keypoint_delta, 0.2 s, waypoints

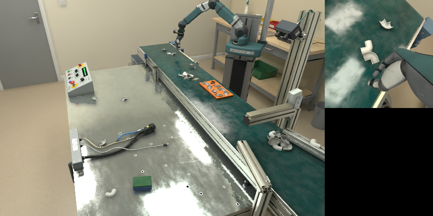R 157 814 2388, 10 84 -53, -30 53 79, 4, tips 19 24 125, 20 45 120, 5 40 64. Base. Camera 1774, 0 53 85, 100 0 0

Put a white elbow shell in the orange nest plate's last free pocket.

R487500562492498497491503505t501499500i501501500m500500500
